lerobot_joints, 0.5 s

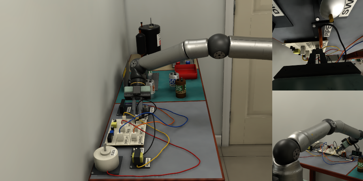R joints -4 77 -32 41 78 87 62, 754 84 46, 0 73 -68, -100 -1 -1, 13. Torso joints 476. Camera 589 1291 700, 12 -91 -41, -99 -9 -8
{"j1.pos": -4.1, "j2.pos": 77.1, "j3.pos": -32.2, "j4.pos": 40.6, "j5.pos": 78.3, "j6.pos": 87.4, "j7.pos": 61.8, "grip.pos": 11, "t1.pos": 475.6}

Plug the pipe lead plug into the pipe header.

{"j1.pos": -4.9, "j2.pos": 78.2, "j3.pos": -32.6, "j4.pos": 40.2, "j5.pos": 77.7, "j6.pos": 85.8, "j7.pos": 62.1, "grip.pos": 0, "t1.pos": 474.3}
